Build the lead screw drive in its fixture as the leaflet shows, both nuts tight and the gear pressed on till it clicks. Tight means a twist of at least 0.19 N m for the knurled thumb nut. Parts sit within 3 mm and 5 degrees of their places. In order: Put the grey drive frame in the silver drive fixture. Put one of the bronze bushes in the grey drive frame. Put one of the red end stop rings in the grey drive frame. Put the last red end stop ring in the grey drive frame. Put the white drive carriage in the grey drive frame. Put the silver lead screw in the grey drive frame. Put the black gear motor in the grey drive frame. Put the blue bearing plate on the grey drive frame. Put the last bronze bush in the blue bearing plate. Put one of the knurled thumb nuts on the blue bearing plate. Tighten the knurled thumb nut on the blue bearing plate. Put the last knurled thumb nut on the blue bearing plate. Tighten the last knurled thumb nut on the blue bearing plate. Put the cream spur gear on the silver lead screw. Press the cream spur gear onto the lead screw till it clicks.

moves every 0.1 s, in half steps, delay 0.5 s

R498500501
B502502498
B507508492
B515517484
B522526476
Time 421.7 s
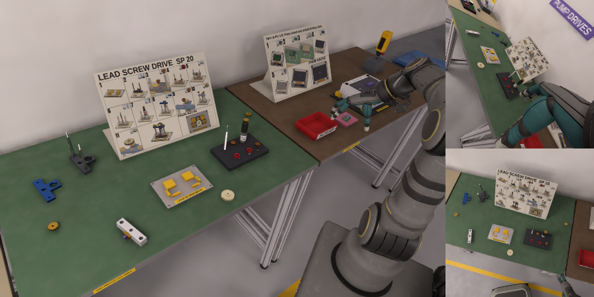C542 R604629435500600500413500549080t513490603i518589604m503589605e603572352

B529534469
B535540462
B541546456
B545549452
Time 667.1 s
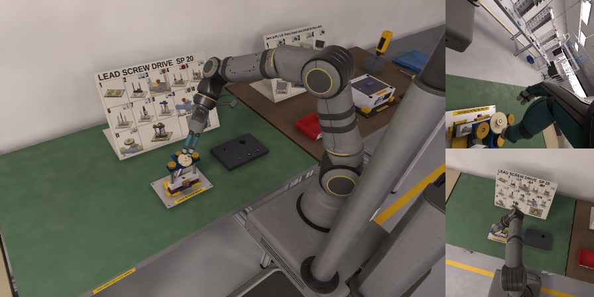C542 R490650420475597504482500402056t513505605i520574605m505573605e558574399

hold
Ri499500500
hold
R500504503
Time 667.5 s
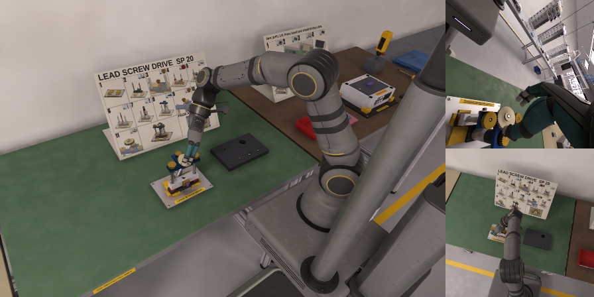C542 R488658420471596504494502400050t513509605i520571605m505571606e554577400

R495514504
R494524505
R492526503501500502500
R494522502t500503500i500496500m500496500
R497514502
R498508501m500497500
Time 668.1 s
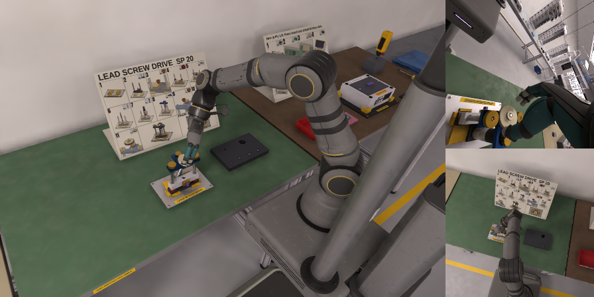C542 R488659420470595504494502400051t512508605i520571605m505571605e553578400

hold
Rt500506499i500497499m500496499
Rt500500499i500499500m500499500
Rt500504500i500497500m500497500
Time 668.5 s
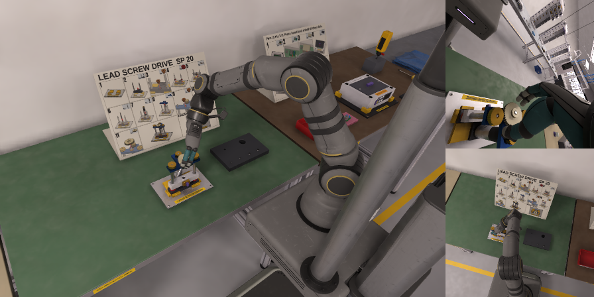C542 R486663421470595505494503400048t513509605i520569605m505570605e551579401

Rt500501500
Rt500504500i500495500m500495500
Rt500505500i500495500m500495500
Ri500501500m500501500
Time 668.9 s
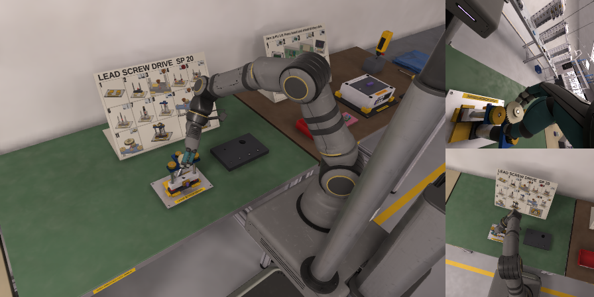C542 R486664421470595505494503400040t513513604i520566605m505566605e551579401

Ri500499500m500499500
Rt501508499i500496500m500496499
Rt501511498i500493499m500493498
R501496502
R504490502t501513497i499492498m500492498
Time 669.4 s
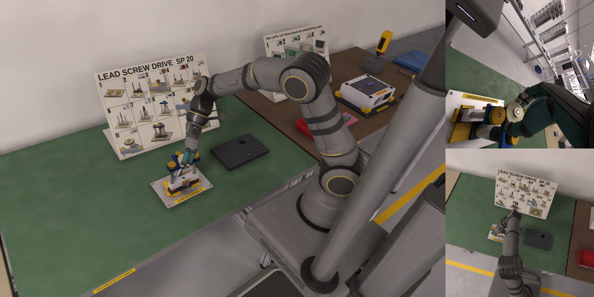C542 R486664421470595505494503400036t513515605i520564605m505564605e551579401

R507484502
R508478501i499492499
R508480501
hold
R503494500
hold
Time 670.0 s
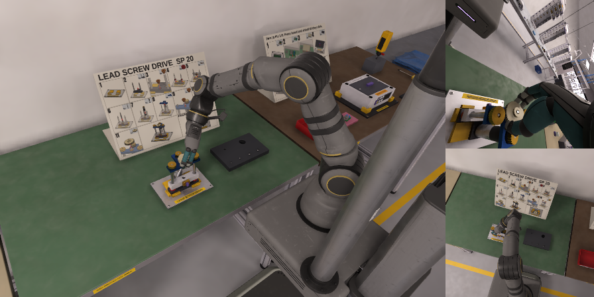C542 R486663421470595505494503400034t513516604i520563605m505563605e552579401

hold
R503490500
R506480501
R509472498
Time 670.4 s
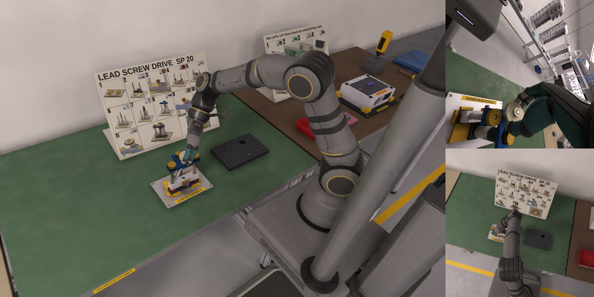C542 R487661421470595505494503400034t513516604i520562605m505562605e553578401

R510470500
R510472500
R508474501499498498500
R503478500498500494500
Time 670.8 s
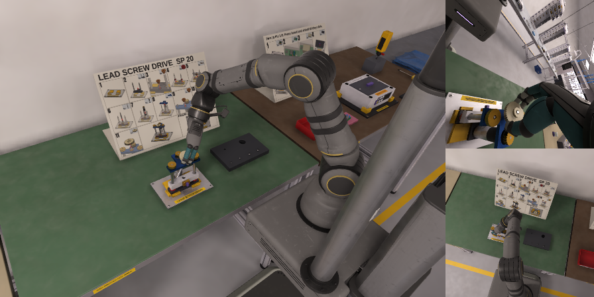C542 R487660420470595505494503400034t513516604i520562605m505562605e554577400

R497484502497500487500
R490488503495500478500
R483492504495500471500
R478494505495500468500
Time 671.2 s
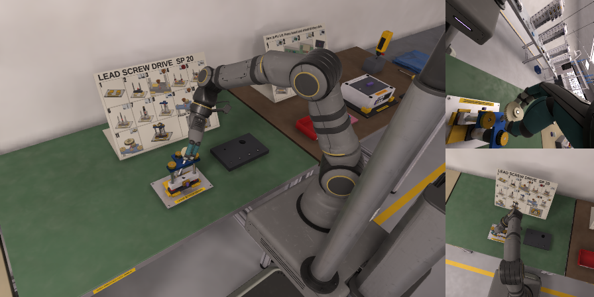C542 R489655420470595505494503400034t513516604i520562605m505562605e556576399

R478496505495500468500
R481498505495500471500
R485498504496500475500
R490498503498500484500
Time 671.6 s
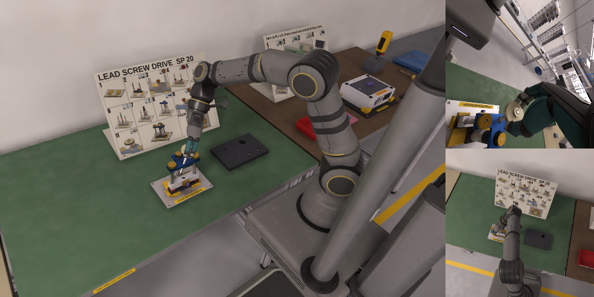C542 R488653420479598503494501400034t513516604i520562605m505562605e553578400

hold
hold
hold
hold
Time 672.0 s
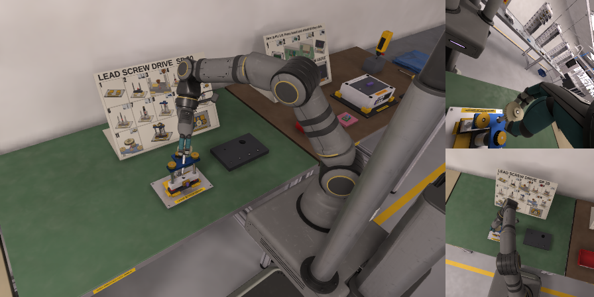C542 R485653421496600500494500400034t513516604i520562605m505562605e545584403

R502502503497500500500
R504504502496500498500
R504506502
R501506502
R501506502
R501508502
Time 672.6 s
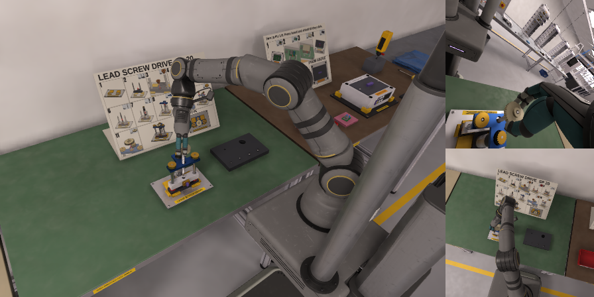C542 R484653421500600499494499400034t513516604i520562605m505562605e544585403

R501510502
R501512502
hold
hold
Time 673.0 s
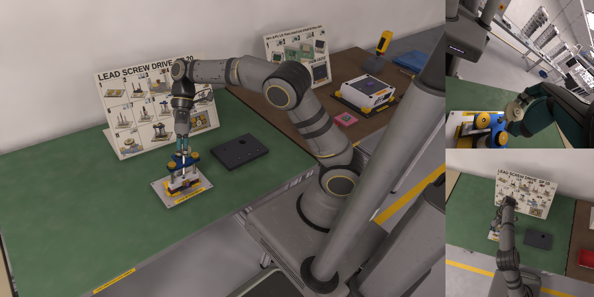C542 R485654421501600498494498400034t513516604i520562605m505562605e543586404

hold
hold
R503504500
R503508500
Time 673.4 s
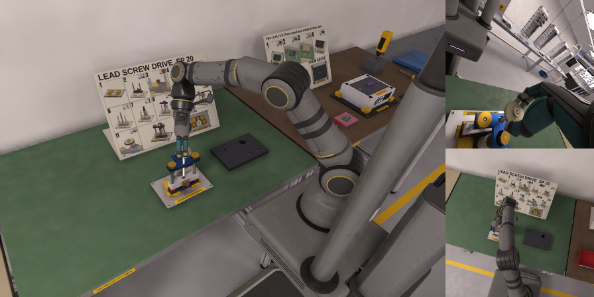C542 R484656421501600498494498400034t513516604i520562605m505562605e543587404

R501512502
R501514502
R501514502
R501514502
R501514502t502513498i498493499m500494499
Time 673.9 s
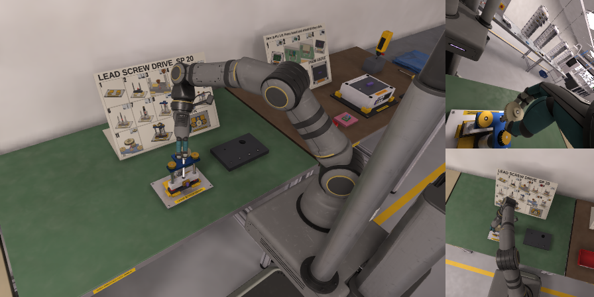C542 R485656421501600498494498400034t513516604i520562605m505562605e543587404

R501514502e492506496
R501514502
R501514502
R503514500
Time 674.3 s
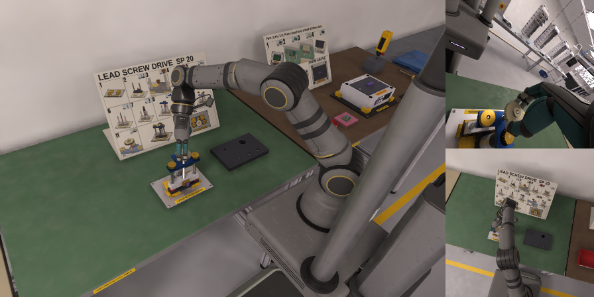C542 R484659421501600498494498400034t513516604i520562605m505562605e542587404

R503514500
R501514502
R501512502
R501510502
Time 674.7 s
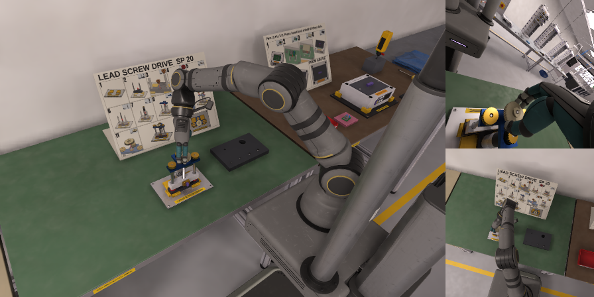C542 R484661421501600498494498400034t514516605i519563606m505562605e541588404

hold
hold
hold
Rt500510498i500494499m500496499
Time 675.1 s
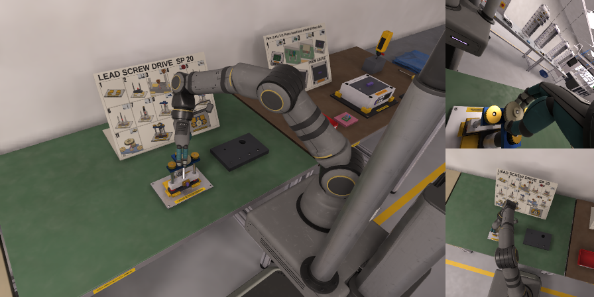C542 R485664421501600498494498400034t514516605i519563606m505562605e540589404

R501500502t500503500i500498500m500499500
Rt500499500i500501500m500501500
Rt500499500i499502500m500501500
Rt500498500i500502500m500502500
Rt500498500i500502500m500503500
Rt500495500i500505500m500506500
hold
Rt499497500i500503500m500503500
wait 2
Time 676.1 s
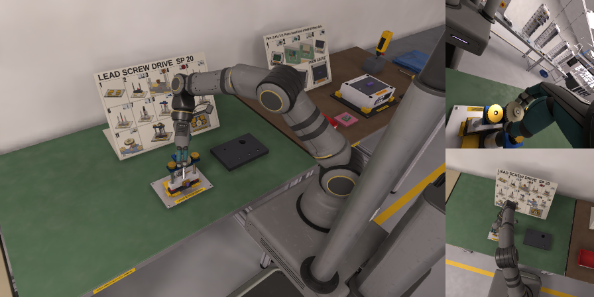C542 R485665421501600498494498400039t514513605i519565606m505565606e540589404

Ri501500500
R501498502
R501492502
R501482502t500501500
R501462502
R503442500t500499500i500501500m500501500
R507430499500508500500
R513424497498520501500t500497500i500503500m500503500
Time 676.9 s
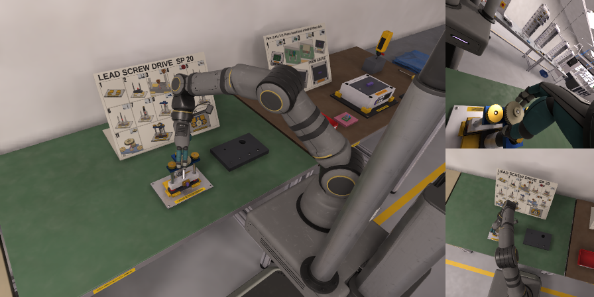C542 R485664421501600498494498400048t513509605i520569606m505569606e540589404

R519424495498540501500t500496500i500504500m500504500
R528424493500556500500t500497500m500503500
R532424492500566500500t500495500i500505500m500505500
R535426490499572498500t500497500i500503500m500503500
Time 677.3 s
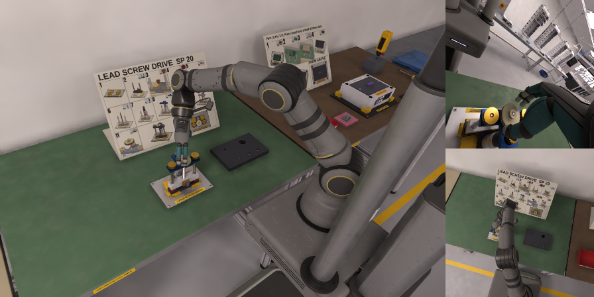C542 R485658421501600498494498400048t513509605i520570606m505570606e543587404

R535426490497574500500t500493500i500506500m500507500
R535430490497570500500
R526448494498550501500
R516470498500528500500
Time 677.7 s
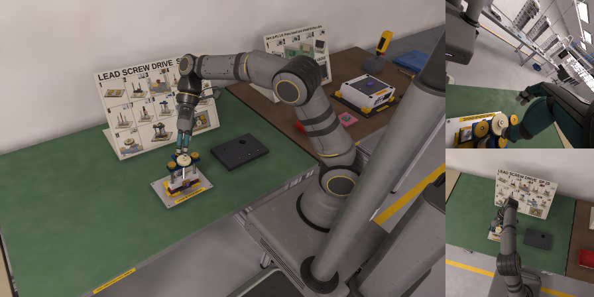C542 R488646420500600498473498404055t513506605i520573606m505573606e553578400

hold
hold
hold
hold
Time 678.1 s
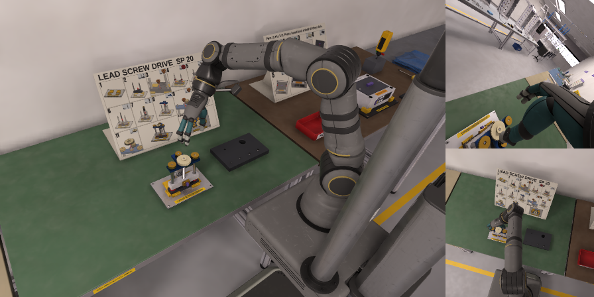C542 R493635418499600498437497422069t513499605i520580606m505580606e569570394

hold
hold
hold
hold
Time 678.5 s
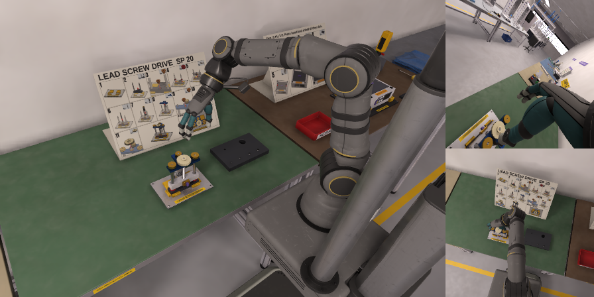C542 R494633418499600498431498427070t513498605i520580606m505581606e571569394

hold
hold
hold
hold
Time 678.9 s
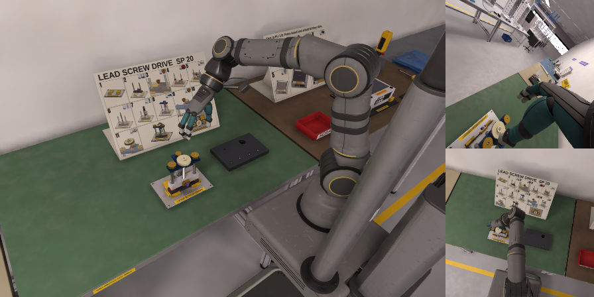C542 R494633418499600498432498427070t513498605i520580606m505581606e571569394

hold
hold
hold
hold
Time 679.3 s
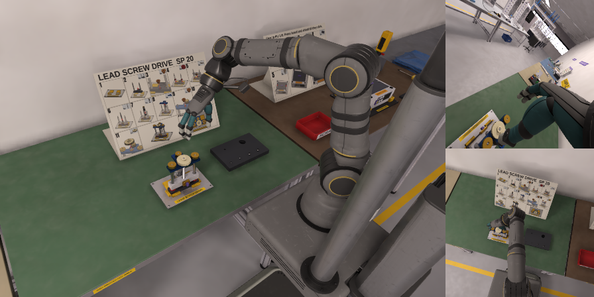C542 R494633418499600498432498427070t513498605i520580606m505581606e571569394

done
